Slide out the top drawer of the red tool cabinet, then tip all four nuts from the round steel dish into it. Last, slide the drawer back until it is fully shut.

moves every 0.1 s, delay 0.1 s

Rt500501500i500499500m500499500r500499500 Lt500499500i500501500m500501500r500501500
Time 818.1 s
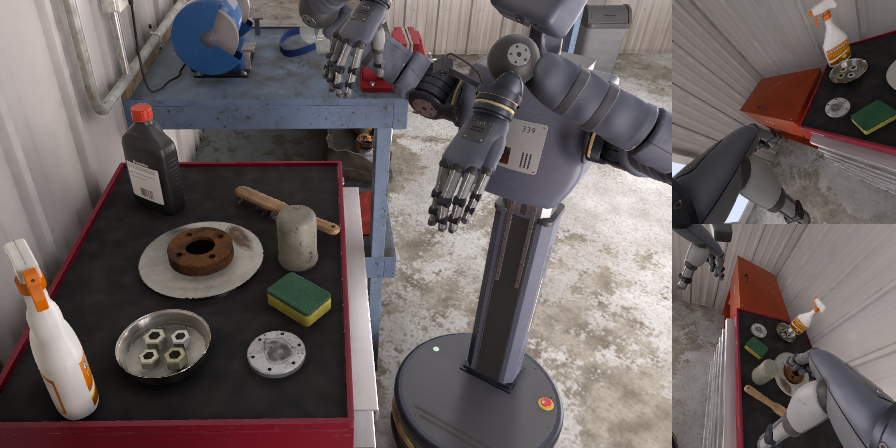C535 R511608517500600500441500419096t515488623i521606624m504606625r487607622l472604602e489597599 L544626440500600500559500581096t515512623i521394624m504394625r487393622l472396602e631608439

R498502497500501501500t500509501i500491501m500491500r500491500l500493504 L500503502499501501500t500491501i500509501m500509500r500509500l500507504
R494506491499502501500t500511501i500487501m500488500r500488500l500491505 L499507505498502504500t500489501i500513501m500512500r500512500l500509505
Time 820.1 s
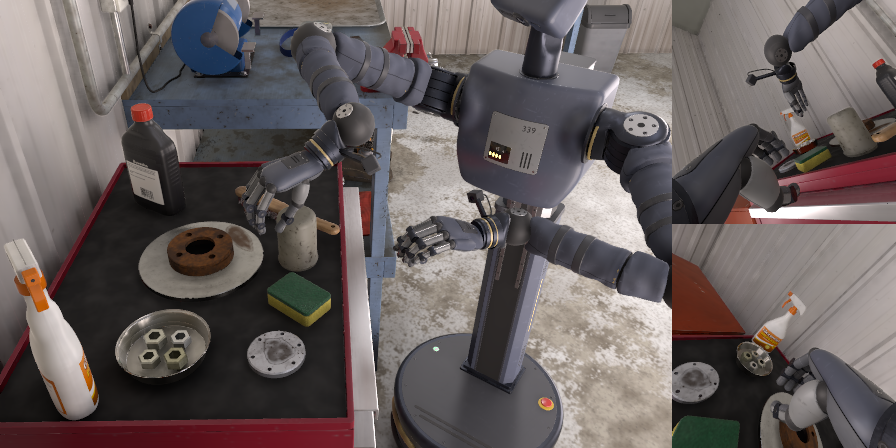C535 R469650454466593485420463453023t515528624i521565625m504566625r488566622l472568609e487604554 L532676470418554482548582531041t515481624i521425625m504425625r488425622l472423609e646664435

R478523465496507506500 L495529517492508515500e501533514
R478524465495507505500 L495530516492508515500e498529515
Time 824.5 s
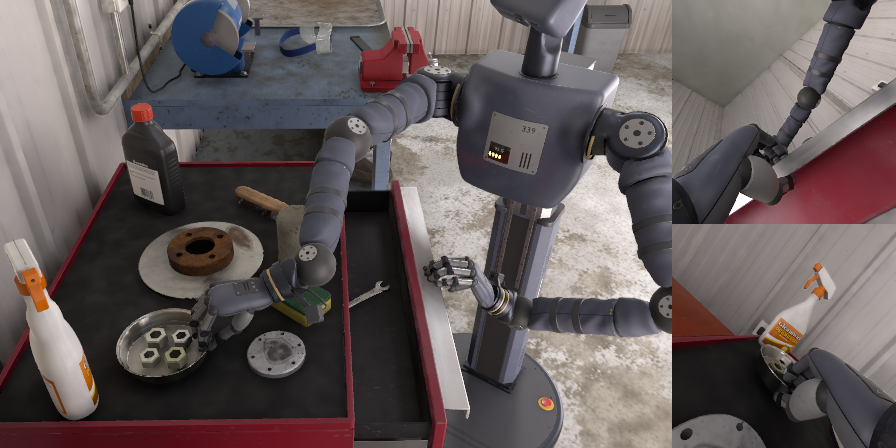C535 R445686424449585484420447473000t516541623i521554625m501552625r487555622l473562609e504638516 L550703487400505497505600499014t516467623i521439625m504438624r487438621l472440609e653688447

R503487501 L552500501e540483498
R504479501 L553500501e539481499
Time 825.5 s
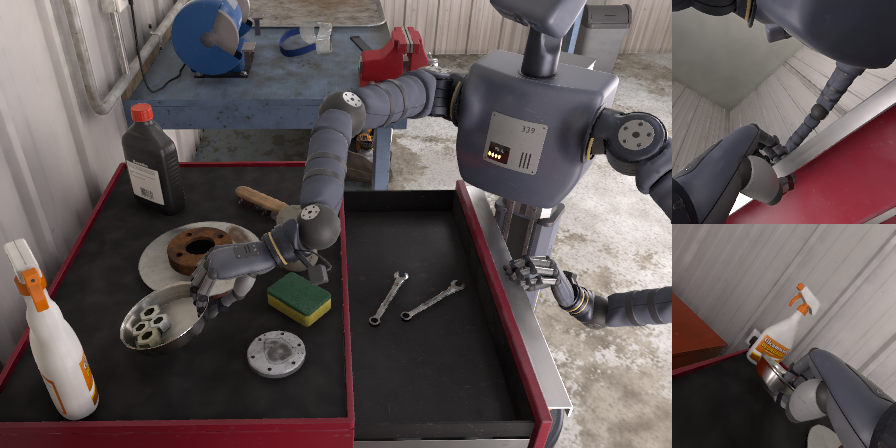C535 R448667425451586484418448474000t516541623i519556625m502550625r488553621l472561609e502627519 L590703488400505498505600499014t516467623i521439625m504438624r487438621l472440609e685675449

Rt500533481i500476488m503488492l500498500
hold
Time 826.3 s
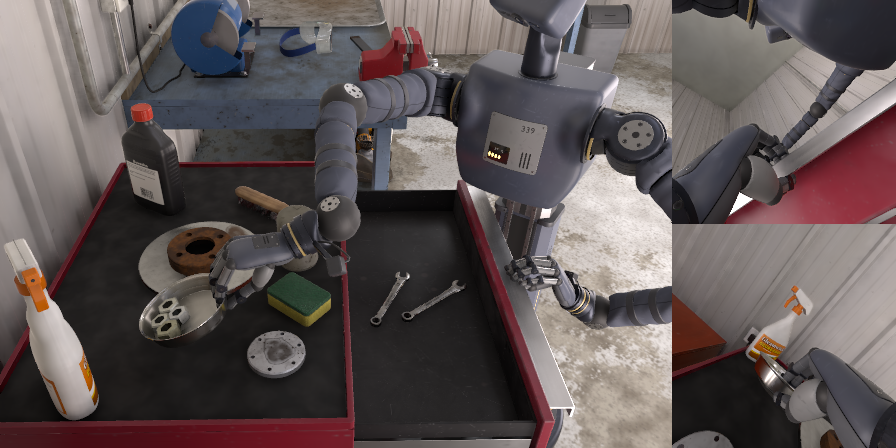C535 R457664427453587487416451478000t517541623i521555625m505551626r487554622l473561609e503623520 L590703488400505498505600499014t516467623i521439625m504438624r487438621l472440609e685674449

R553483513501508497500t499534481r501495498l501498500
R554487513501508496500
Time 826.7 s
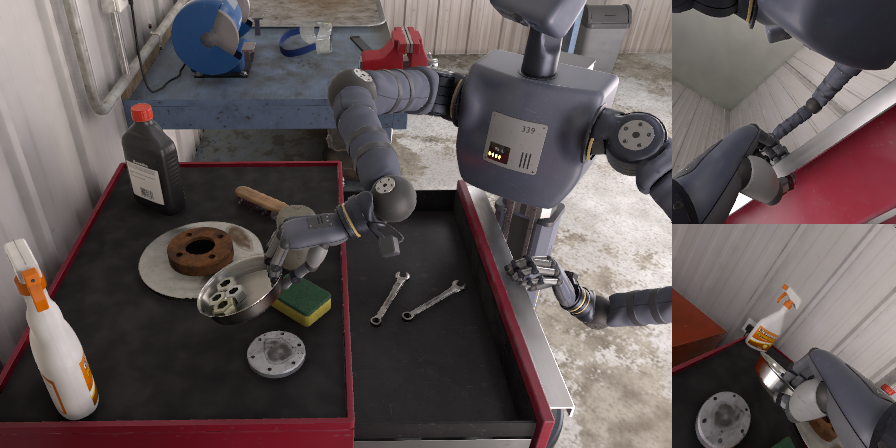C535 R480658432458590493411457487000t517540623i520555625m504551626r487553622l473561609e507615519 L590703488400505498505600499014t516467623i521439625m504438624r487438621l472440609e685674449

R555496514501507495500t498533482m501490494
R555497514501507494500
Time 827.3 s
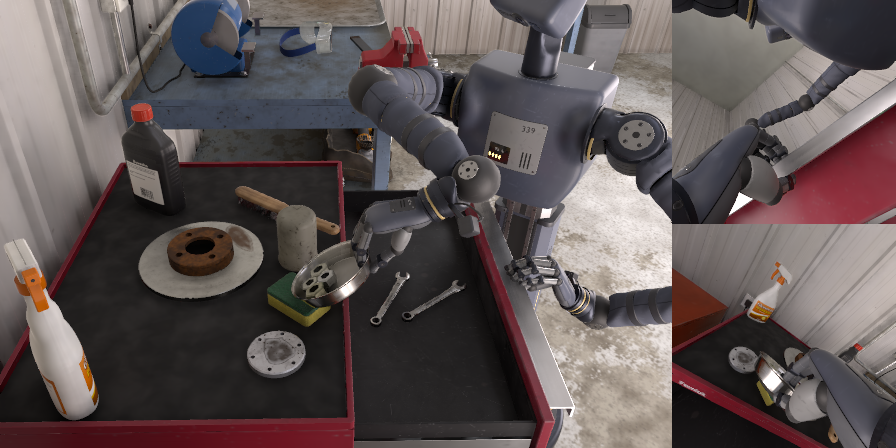C535 R516657441472596498404472503000t517540623i521555625m506551626r487553622l473561609e516611513 L590703488400505498505600499014t516467623i521439625m504438624r487438621l472440609e685674449

R554500514501508493500m500490494l501497499e528487492
R550504513500508490500e522491494
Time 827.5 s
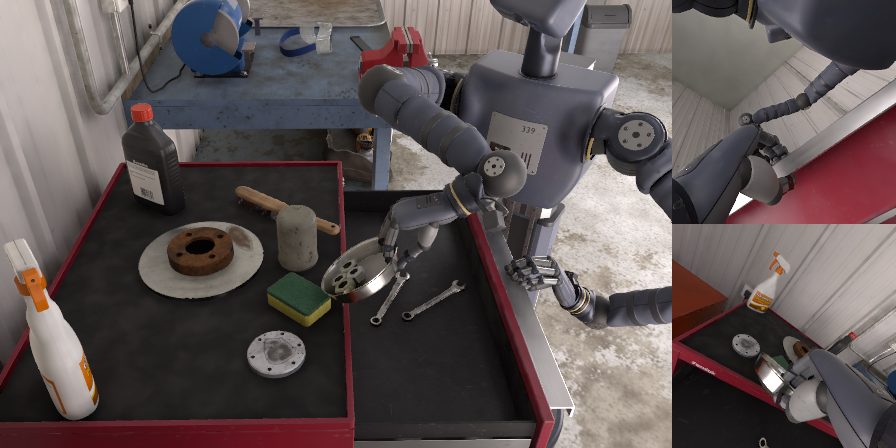C535 R527657444477597500403477508000t516540623i520555625m504551626r487553622l473561609e521610511 L590703488400505498505600499014t516467623i521439625m504438624r487438621l472440609e685674449

R543510512500507486500e510500496
R528516509499505483500e495508499
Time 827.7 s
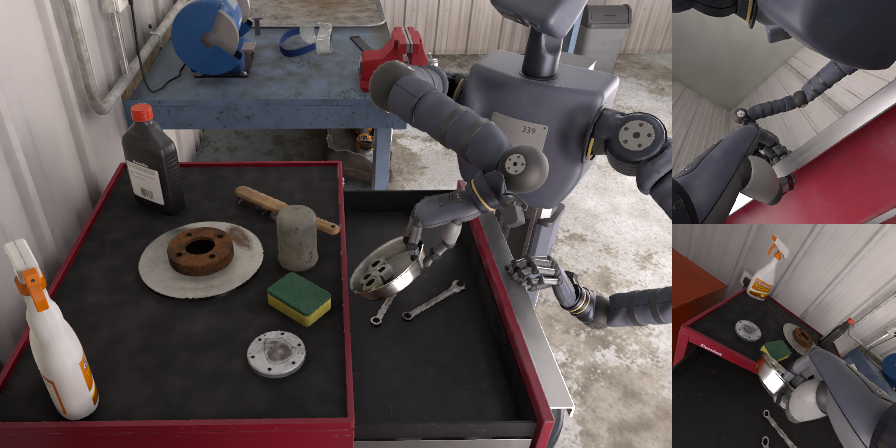C535 R538659447485599500402486513000t516540623i520555625m504551625r487553622l473560609e526608510 L590703488400505498505600499014t516467623i521439625m504438624r487438621l472440609e685675449

R513520505498504482500e482514503
R502522503497503481500e475516506
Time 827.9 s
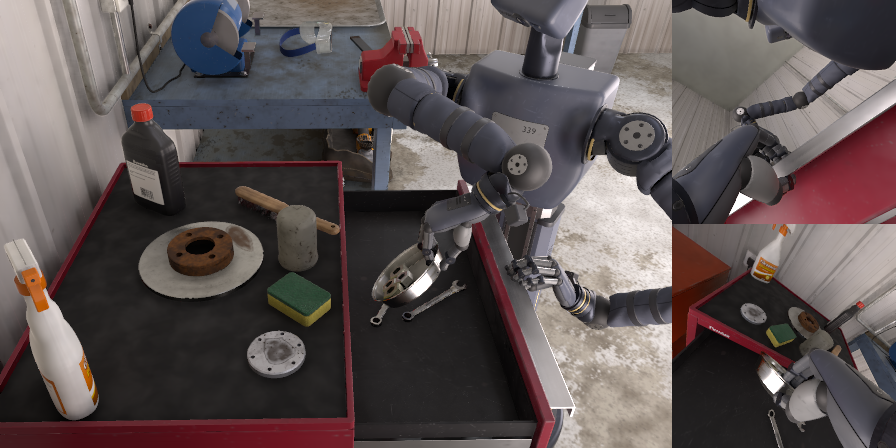C535 R543663448499600499401499517000t516541623i520555625m504551625r487553622l473560609e525610510 L591703488400505498505600499014t516467623i521439625m504438624r487438621l472440609e685675449

R498523502497502481500e474512509
R497521502497501482500e477504512
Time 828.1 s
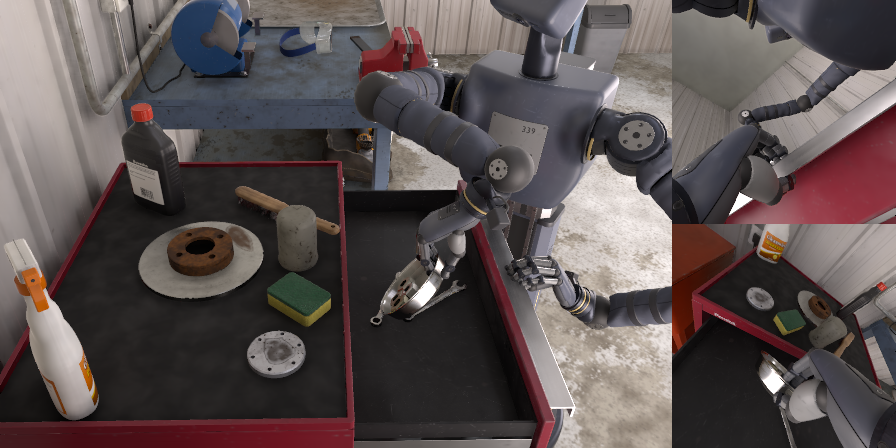C535 R544669448514599496403515519000t516541623i520555625m504551625r487553622l473560609e519613511 L591703488400505498505600499014t516467623i521439625m504438624r487438621l472440609e685675449

R498518502497501483500e478504513
R498513502497501483500t497532482l501498499e477512512
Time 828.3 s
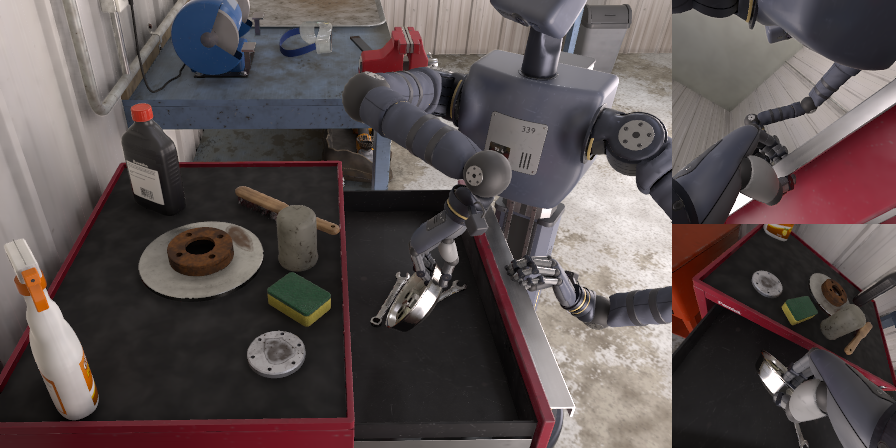C535 R544674448528596494406528519000t516541623i520555625m504551626r487553622l473560609e514615514 L591703488400505498505600499014t516467623i521439625m504438624r487438621l472440609e685674449

R498509502497501483500e477515512
R497504501497500484500e479513513
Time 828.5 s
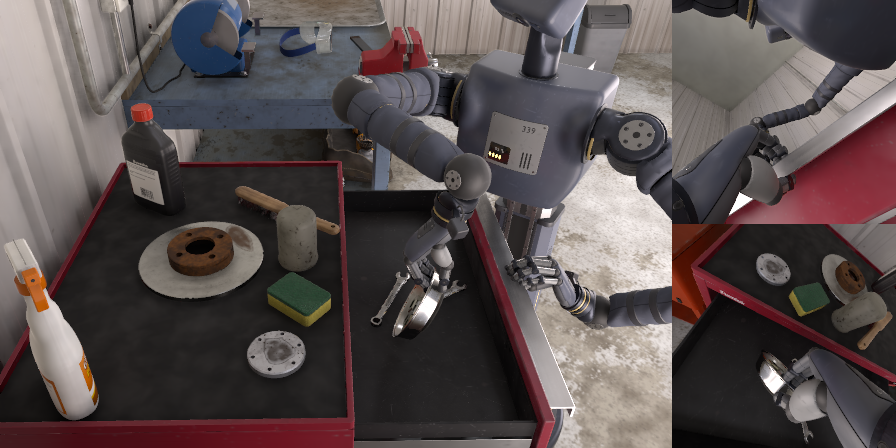C535 R544677448540591491411541519000t516541623i520555625m504551626r487553622l473560609e508617516 L591703488400505498505600499014t516467623i521439625m504438624r487438621l472440609e685675449

R498501501497500484500t497532483l500499500
R498499502497500485500
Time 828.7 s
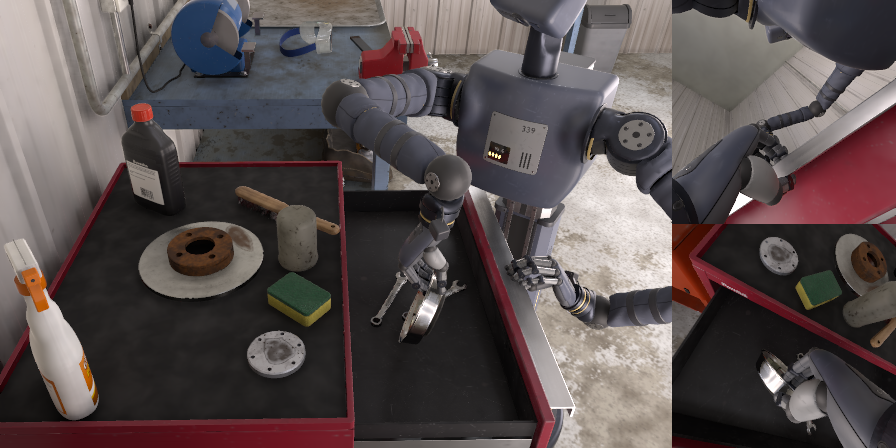C535 R544678448551585489417552518000t516541623i520555625m504551626r487553622l473561609e503621519 L591703488400505498505600499014t516467623i521439625m504438624r487438621l472440609e685674449

R498498502497500485500e483519512
R498498501497500484500
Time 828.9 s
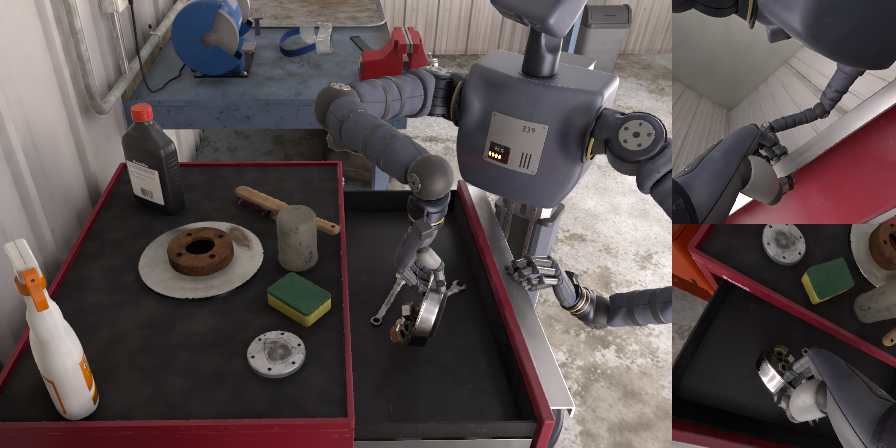C535 R544677448561578486424562516000t516541623i520555625m504551626r487554622l473561609e499624522 L591703488400505498505600499014t516467623i521439625m504438624r487438621l472440609e685674449

R499500501497500484500
R499500501497500485500
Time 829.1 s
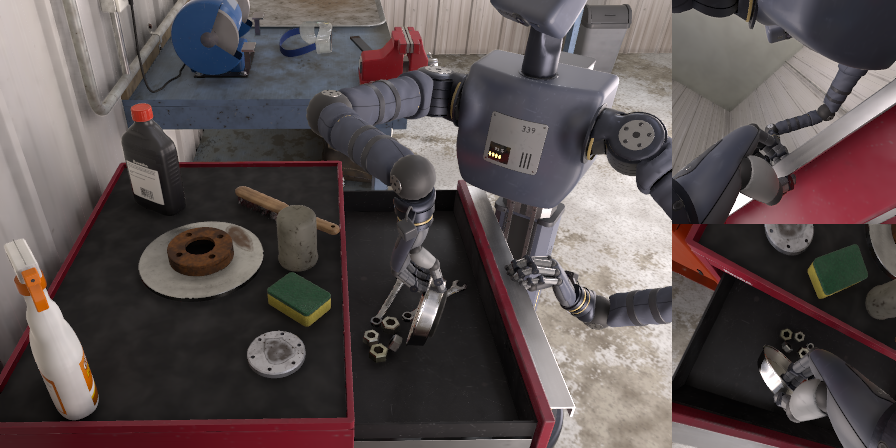C535 R543677448570570485432572515000t515541623i520555625m504551626r487554622l473560609e496629525 L591703488400505498505600499014t516467623i521439625m504438624r487438621l472440609e685674449

R499500502497500485500
R499500502496500484500
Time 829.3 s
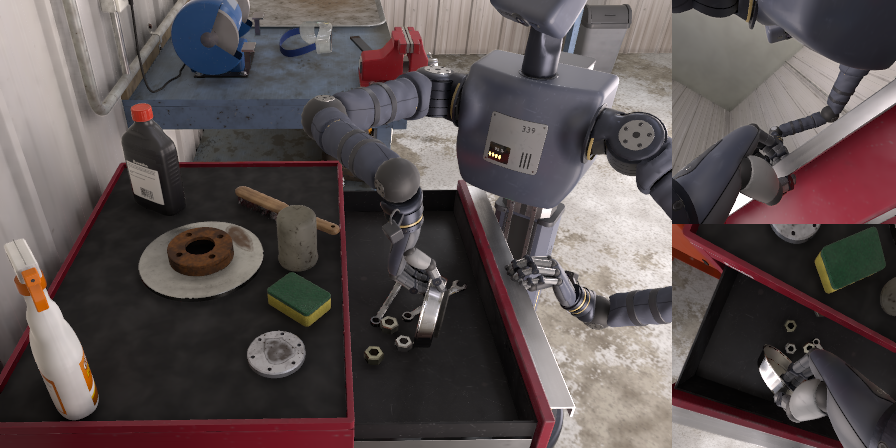C535 R543677448578561483441579513000t515541623i521555625m504551626r487554622l473560609e493632528 L591703488400505498505600499014t516467623i521439625m504438624r487438621l472440609e685674449

R499500501496500484500
R499500501497499484500
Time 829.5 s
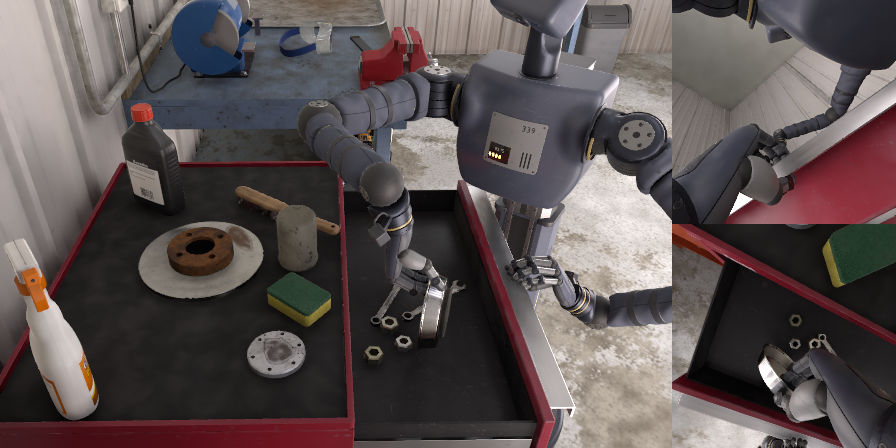C535 R543677449584550481451586510000t515541623i521554625m504551626r487554622l473560609e490637531 L591703488400505498505600499014t516467623i521439625m504438624r487438621l472440609e685674449

R500500501497499484500i499478489r501494497l500499500
R500500501496500484500
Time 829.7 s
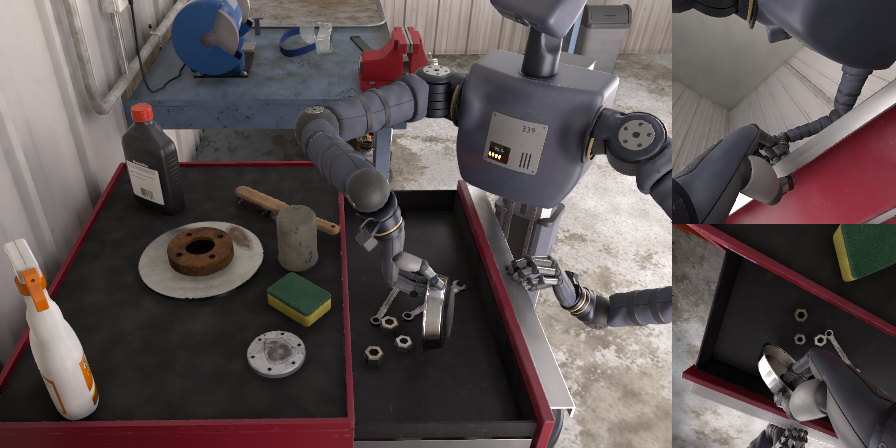C535 R543677449590539481462592508000t515540623i521554625m504551626r487554622l473560609e489641533 L591703488400505498505600499014t516467623i521439625m504438624r487438621l472440609e685674449

R500500501497500485500
R500500501498500488500
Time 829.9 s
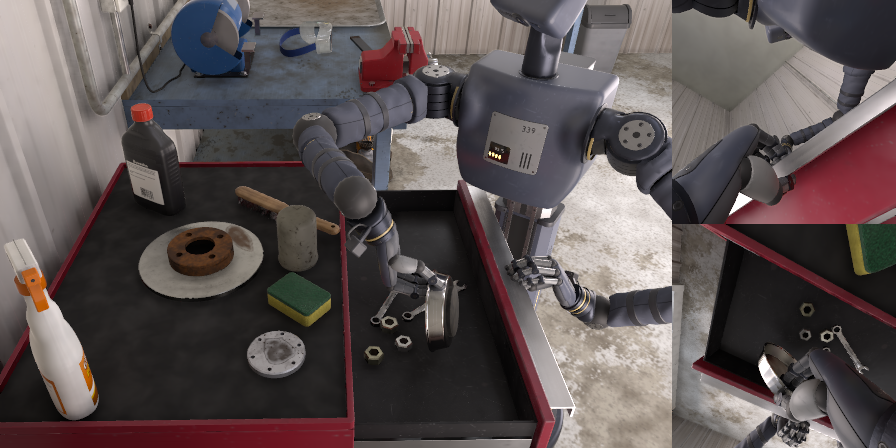C535 R543676449594528480473596505000t515540623i520554625m504551626r487553622l473560609e487646535 L591703488400505498505600499014t516467623i521439625m504438624r487438621l472440609e685674449

R500499500498500492500
R500499500
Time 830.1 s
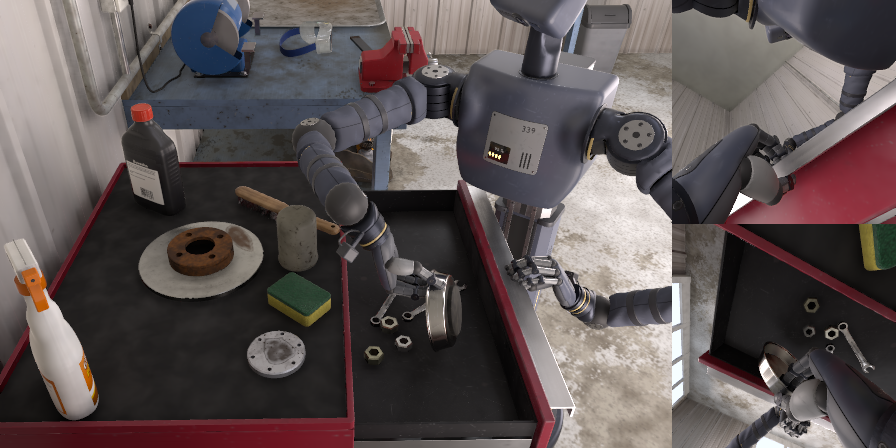C535 R543676449596520480481598504000t515540623i520554625m504551626r487553622l473559609e487649536 L591703488400505498505600499014t516467623i521439625m504438624r487438621l472440609e685674449

hold
R501499501500500499500
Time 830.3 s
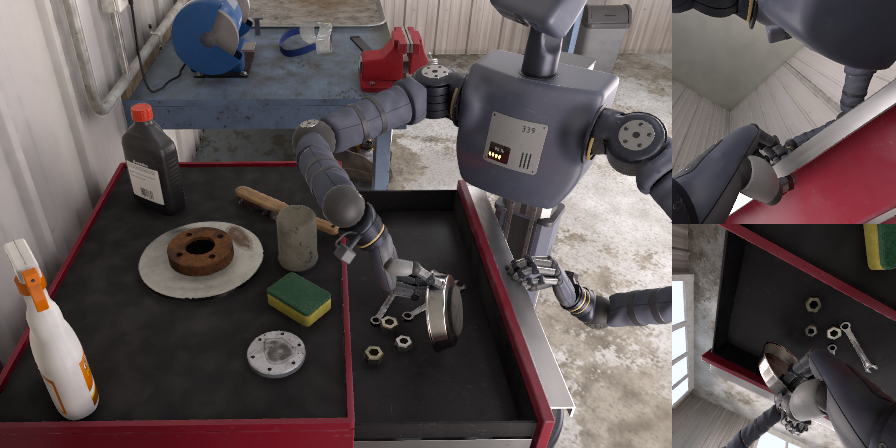C535 R543676448596518480482598503000t515540624i520554625m504551625r487553622l473559609e487650537 L591703488400505498505600499014t516467623i521439625m504438624r487438621l472440609e685674449

hold
R501498501500500500500
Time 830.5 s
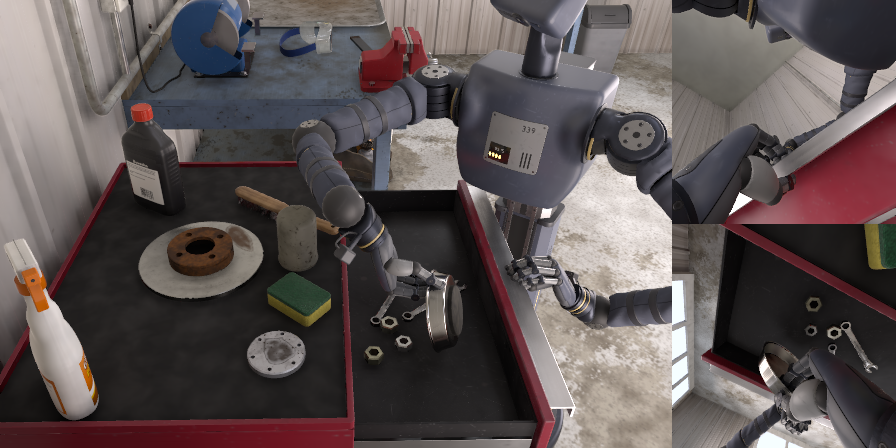C535 R543676449596518480483598503000t515540624i520554625m504551625r487553622l473559609e487651537 L591703488400505498505600499014t516467623i521439625m504438624r487438621l472440609e685675449

R501495501501500503500
R501491501501500506500
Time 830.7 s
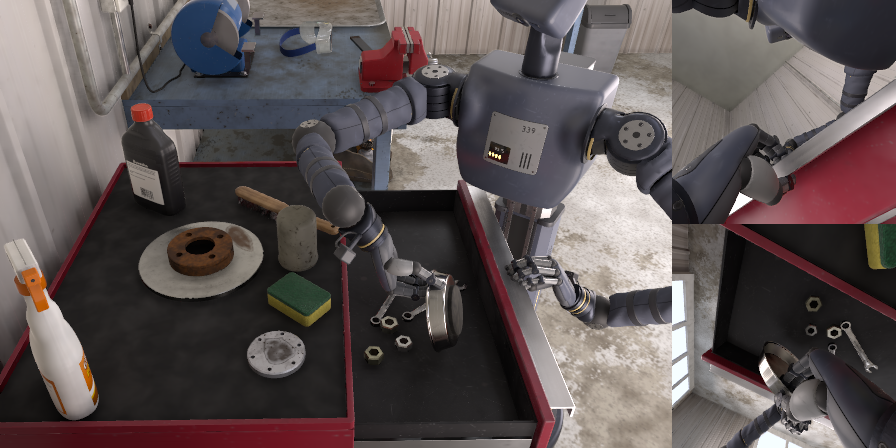C535 R543676449596518480482598504000t515540624i520554625m504551625r487553622l473559609e487651537 L591703488400505498505600499014t516467623i521439625m504438624r487438621l472440609e685675449

R501485500502500510500
R502481500503499514500 Li499521491r501504499l500503499
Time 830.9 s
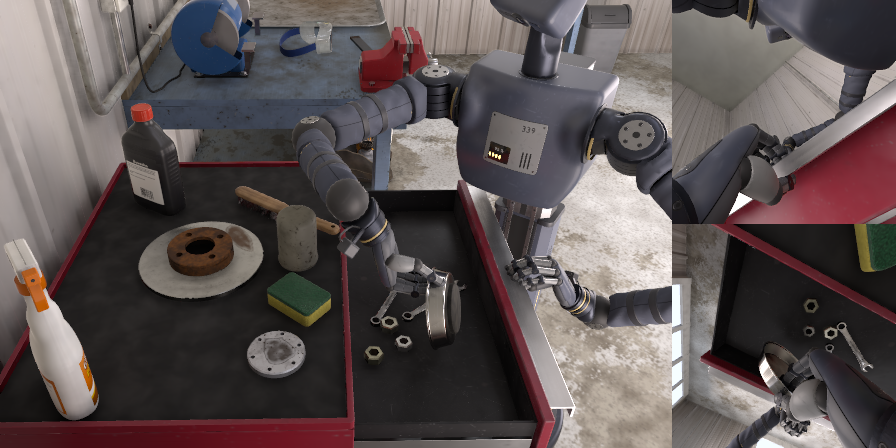C535 R543674449595524480476597505000t515540624i520554625m504551625r487553622l473559609e487648536 L591703488400505498505600499014t516467623i521439625m504438624r487438621l472440609e685674449

R502478500503499516500
R502476500503499517500
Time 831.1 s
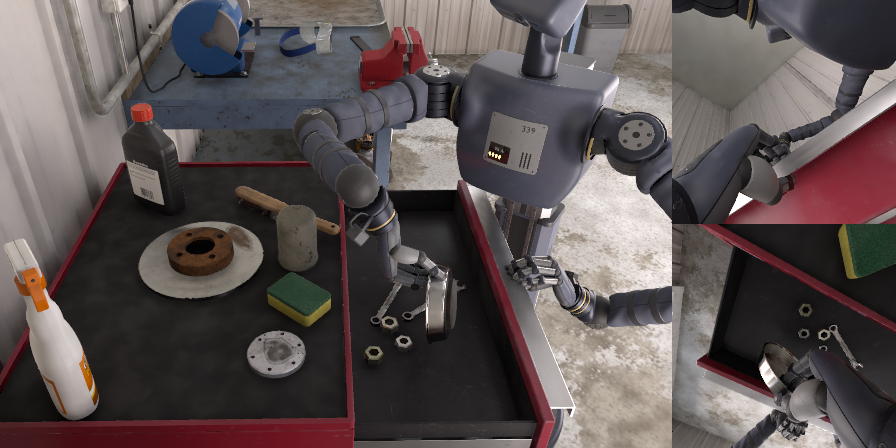C535 R543670448592536481465593507000t515540624i520554625m504551625r487553622l473559609e488642534 L591703488400505498505600499014t516467623i521439625m504438624r487438621l472440609e685674449

R502476501504499518500
R502476501504499518500
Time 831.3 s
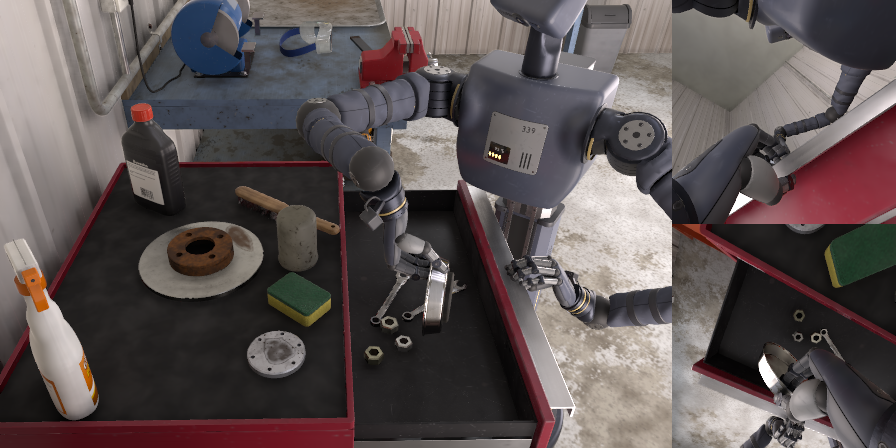C535 R543666448586548483453588509000t515540623i520554625m504551625r487553622l473559609e490636531 L590703488400505498505600499014t516467623i521439625m504438624r488438621l472440609e685675449

R502476500503499518500
R503476500503499518500
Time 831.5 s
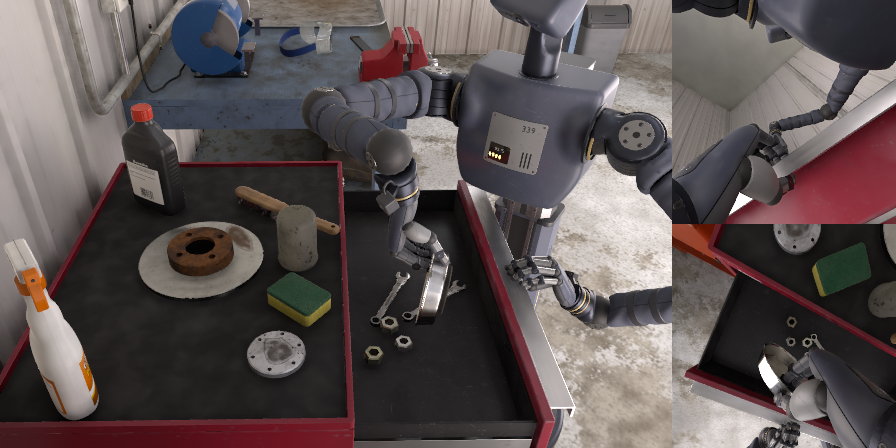C535 R543661448579560485441580511000t515540623i520554625m504551625r487553622l473559609e493628528 L591703488400505498505600499014t516467623i521439625m504438624r488438621l472440609e685675449

R502477500503499518500
R499478499503498518500
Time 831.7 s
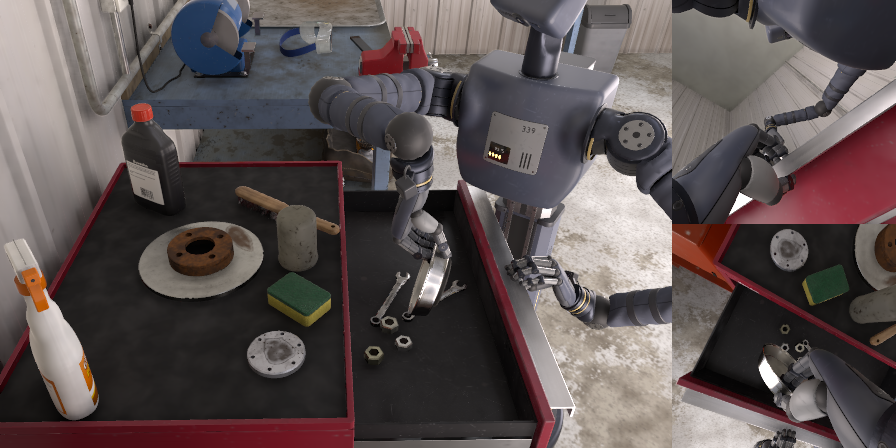C535 R544657448570570487431571512000t515540623i520554625m504551625r487553622l473560609e497622526 L591703488400505498505600499014t516467623i521439625m504438624r488438621l472440609e685675449

R493481498503498518500
R487485496502497518500 L500500500
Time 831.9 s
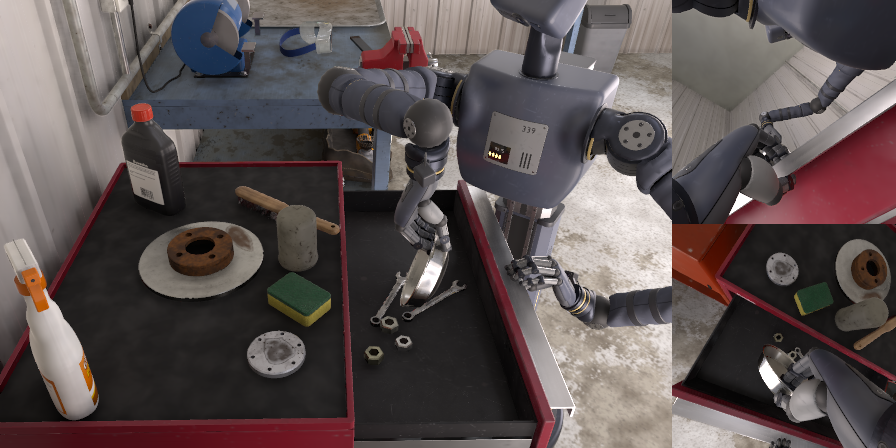C535 R542653448560580490421561512000t515540623i520554625m504551625r487553622l473560609e501616523 L591703488400505498505600499014t516467623i521439625m504438624r488438621l472440609e685675449

R478489494502497518500 L495500500
R470492493501496518500 L488500500
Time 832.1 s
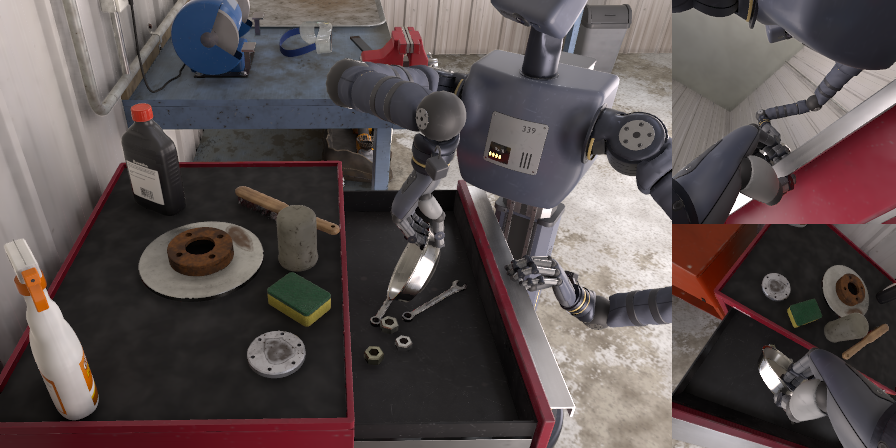C535 R539650447548587492414549511000t515540623i520554625m504551625r487553622l473560609e505611521 L590703488400504498504600499013t516467623i521439625m504438624r488438621l472440609e685675449

R461496490500495518500 L477500500
R453500488500494517500 L467500500
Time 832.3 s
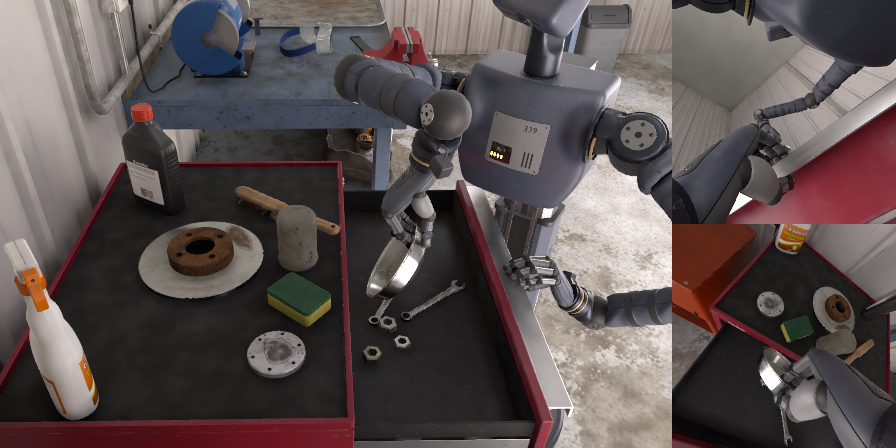C535 R532649445536593494407537508000t515540623i520554625m504551625r487553622l473560609e508608520 L589703488400504497504600499013t516467623i521439625m504439624r488439621l472440609e684675449

R449502488500494517500r501496498l499498500 L458500500
R449503488500494518500 L453500499e469511493
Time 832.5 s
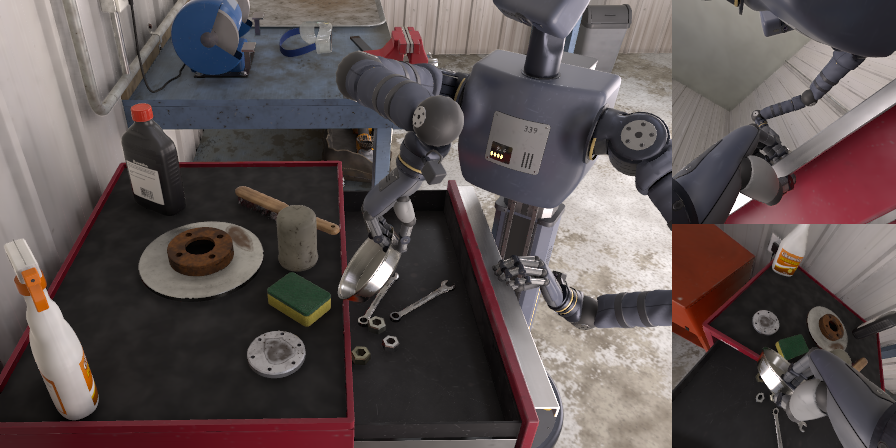C535 R521650442524597496403525504000t515540623i520554625m504551625r487553622l473560609e509608520 L582703488400504497504600500013t516467623i521439625m504439624r488439621l472440609e680678448

R451503488499493518500 L451500499e465511493
R452502488499493518500m500491495l500497499 L450500499
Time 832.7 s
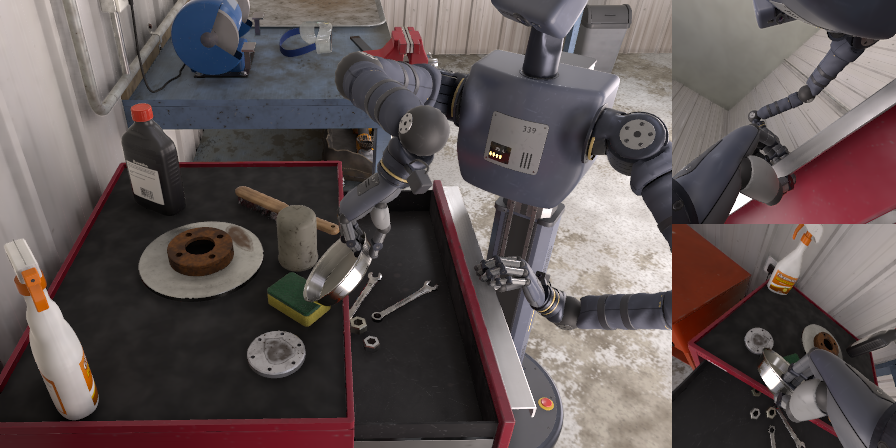C535 R509651440511599497401511499000t515540623i520554625m504551625r487553622l472560609e509607520 L572703488400504498504600499013t516467623i521439625m504439624r488439621l472440609e673681447

R452502488500494518500 L449500499
R451504488500494518500 L449500500
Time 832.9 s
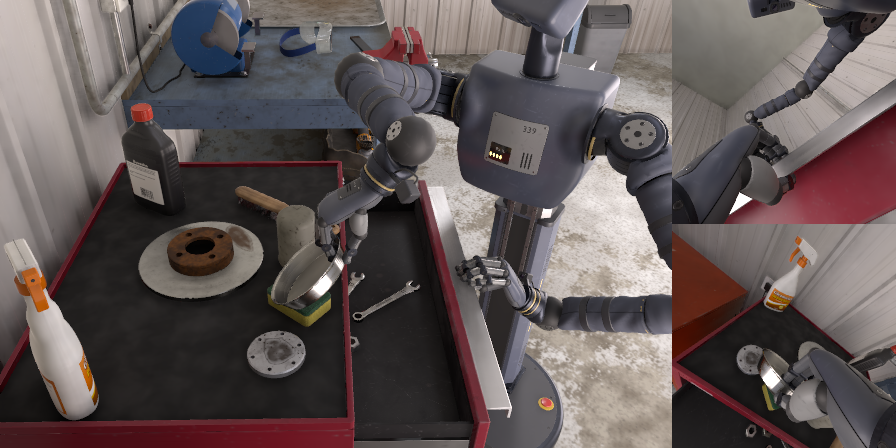C535 R498651437498600497400498494000t515540623i520555625m504551625r488553622l472559609e509608520 L562703487400504498504600499013t516467623i521439625m504439624r488439621l472440609e666684446

R451506488499493518500 L449500499
R451508488498493517500 L449500499
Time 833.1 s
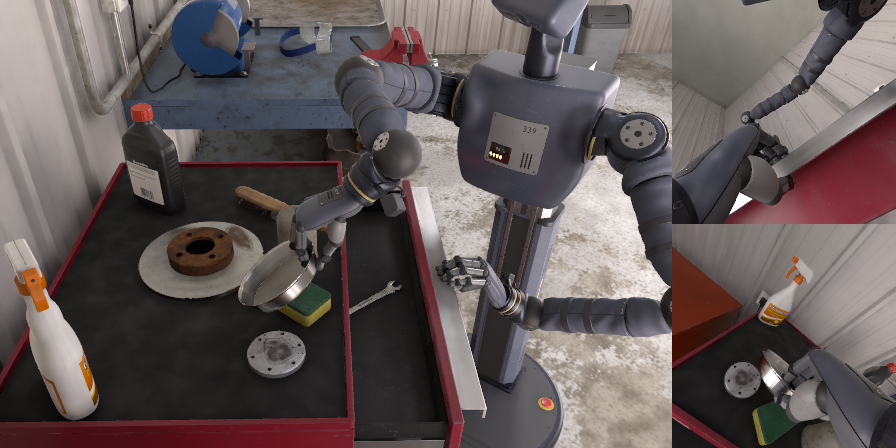C535 R487652434486599497402485489000t515540623i520555625m503551625r488553622l472559609e509609519 L552703487400504498504600499013t516467623i521439625m504439624r488439621l472440609e658687446

R452513489498494516500 L449500499
R453520489498494515500 L450500499e462503504
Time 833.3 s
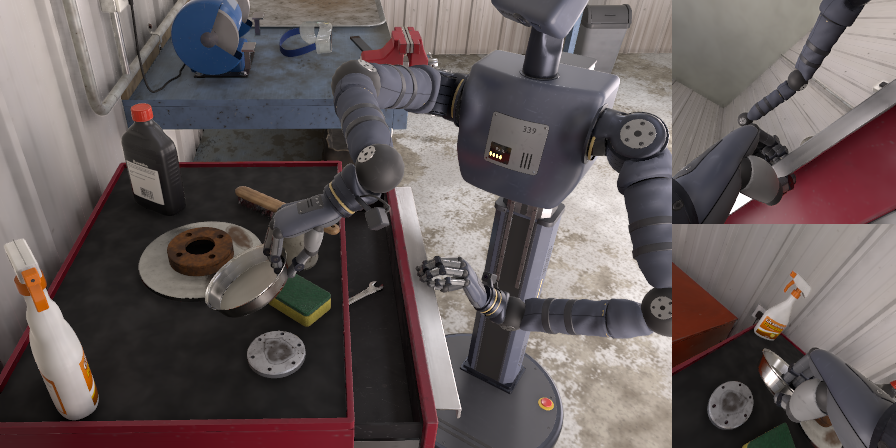C535 R476654431474596495405473484000t515540623i520555625m503551625r488553622l472559609e508611519 L541703487400504498504600499013t516467623i521439625m504439624r488439621l472440609e650689447

R455526489497493514500 L452499499e463501505
R457530490497494513500 L455499499t505465483m500508497r501504499l501503500e466501506
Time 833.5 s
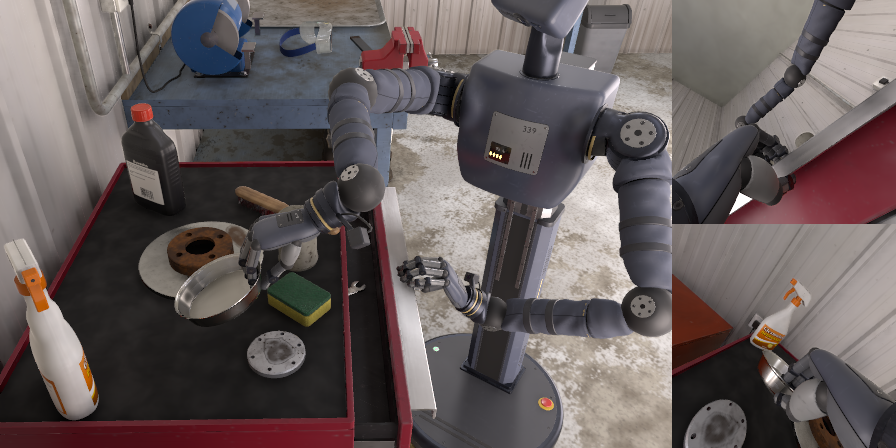C535 R466658429464593492409463480000t515540623i520555625m503551625r488553622l472559609e506615519 L531703487400504498504600499013t516467623i521439625m504439624r488439621l472440609e642690448

R461533491497494511500 L461499500
R466533491497494510500m502491495r500497499l501497499 L468499500
